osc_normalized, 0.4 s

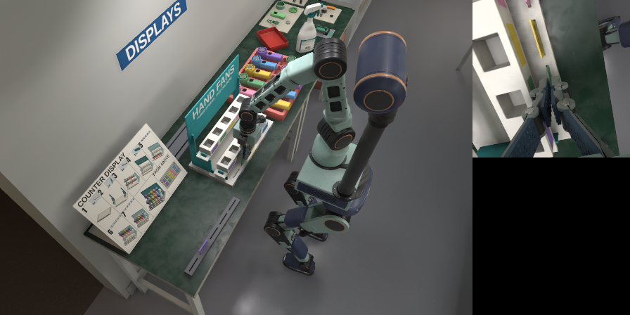R 343 116 68, 4 -1 -100, -100 3 -4, 2. Base. Camera -27 914 1266, 27 -52 -81, -89 -46 0

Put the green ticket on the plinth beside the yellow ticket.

[0.004, -0.002, -0.037, 0.000, 0.000, 0.000, 1.00, 0.000, 0.000, 0.000]
